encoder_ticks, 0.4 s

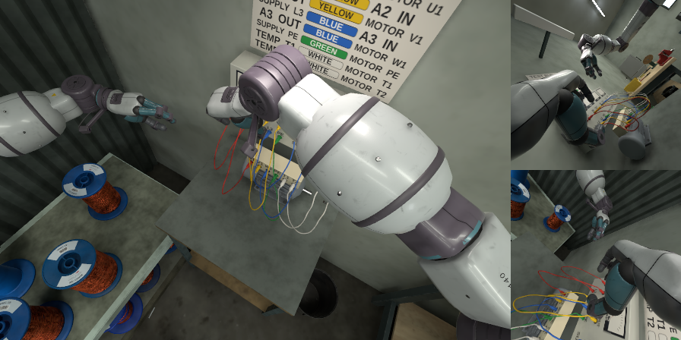R joints 117 31 -83 105 86 -62 -20, 689 85 421, 40 -9 -91, 2 100 -9, 38, tips 22 18 143, 22 98 145, 9 54 93. L joints 46 67 -28 95 -21 56 77, 671 325 302, 41 -71 -58, 1 64 -77, 39, tips 23 -18 143, 22 -98 145, 9 -55 92. Torso joints 504. Base. Camera 336 -116 879, 49 20 -85, 49 -87 8
3378,2396,1102,3245,3032,1347,1819,38,22,18,143,22,98,145,9,54,93,2570,2813,1727,3131,1806,2684,2919,39,23,-18,143,22,-98,145,9,-55,92,504,0,0,2048

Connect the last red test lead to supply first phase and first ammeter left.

3366,2463,1116,3313,3027,1396,1828,38,22,17,143,23,98,145,9,54,93,2572,2813,1726,3131,1806,2684,2920,38,23,-18,143,23,-98,144,9,-55,93,504,0,0,2048
